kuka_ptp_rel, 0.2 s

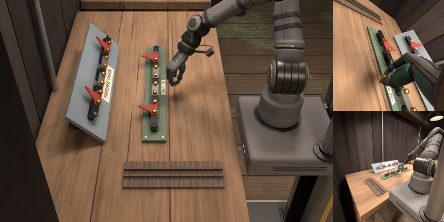R joints 95 37 55 116 12 37 -93, 386 -192 65, 0 0 -100, 80 60 0, 3, tips 13 28 104, 13 52 106, 6 36 57. Torso joints 580. Base. Camera 416 975 984, 0 -74 -67, -100 0 0

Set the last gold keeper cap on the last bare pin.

PTP_REL {A1 -3.91, A2 3.25, A3 -4.25, A4 -10.12, A5 -1.47, A6 3.74, A7 3.61}
GRIP(0.1)
